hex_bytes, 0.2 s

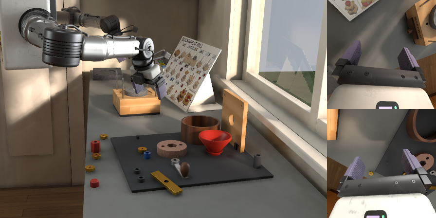R -38 396 1476, 21 93 30, 79 2 -62, 94. L -168 383 2044, 47 87 -18, -36 0 -93, 94. Base. Camera 563, 1 30 95, 100 -2 0

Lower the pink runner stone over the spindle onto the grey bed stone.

6A695A85177572D965002800800800800800800000800800800
